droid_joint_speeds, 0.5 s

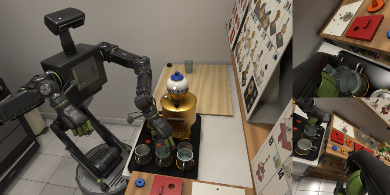R joints 98 81 -75 133 -102 83 -128, 392 -301 256, 0 0 -100, 100 0 0, 8, tips 17 31 106, 18 64 108, 7 43 74, -10 41 66, -22 39 60. L joints 86 -4 -94 54 60 -62 57, 623 -98 105, -2 0 -100, -98 18 2, 58, tips 15 -10 124, 24 -82 126, 6 -82 126, -10 -43 56, -22 -42 51. Torso joints 375. Base. Camera 1006 -640 827, -52 65 -56, 82 56 -12

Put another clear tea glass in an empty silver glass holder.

[0.00, 0.00, 0.00, 0.00, 0.00, 0.00, 0.00, 0.92, 0.000, 0.000, 0.000, 0.000, 0.000, 0.000, 0.000, 0.000, 0.000, 0.000, 0.000, 0.000, 0.000, 0.000, 0.000, -0.01, 0.00, 0.00, 0.00, 0.00, 0.01, 0.00, 0.35, -0.002, 0.037, 0.002, 0.001, -0.021, 0.000, 0.000, -0.022, 0.003, 0.000, 0.000, 0.000, 0.000, 0.000, 0.000, 0.000, 0.000, 0.000, 0.000]
